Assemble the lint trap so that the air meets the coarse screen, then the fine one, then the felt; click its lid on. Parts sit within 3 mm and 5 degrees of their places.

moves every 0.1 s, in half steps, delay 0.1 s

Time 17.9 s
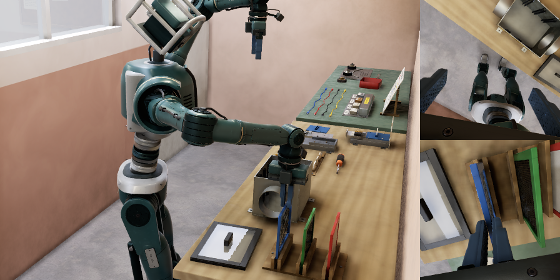C519 R565680624500600500593500463007e499613588 L545599760500600500506500400110e492561814

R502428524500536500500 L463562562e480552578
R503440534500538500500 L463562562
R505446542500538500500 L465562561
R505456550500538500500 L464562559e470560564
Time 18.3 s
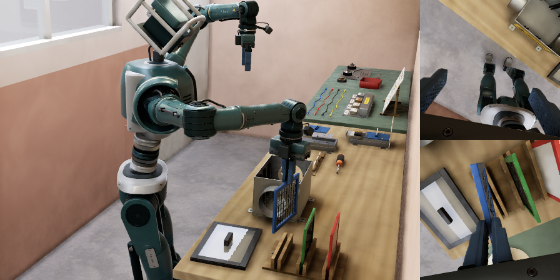C519 R565665629499600500580501440007e502609590 L537613773499600500506500400110e486572829

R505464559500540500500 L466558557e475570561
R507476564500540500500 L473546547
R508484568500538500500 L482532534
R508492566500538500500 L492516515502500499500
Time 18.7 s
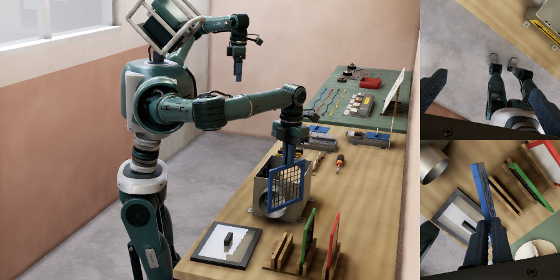C519 R566659641499600500562501422007e507605594 L530623783499600500506500400110e482583838

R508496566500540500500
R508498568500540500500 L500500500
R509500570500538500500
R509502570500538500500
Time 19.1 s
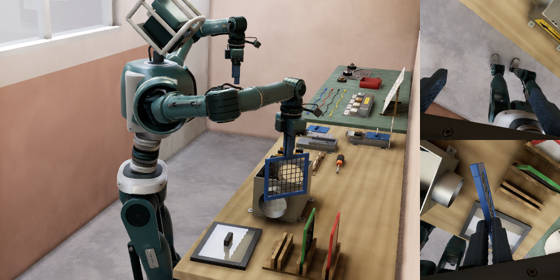C519 R568657657499600500534500406007e518601603 L529626785499600500506501400110e481585840

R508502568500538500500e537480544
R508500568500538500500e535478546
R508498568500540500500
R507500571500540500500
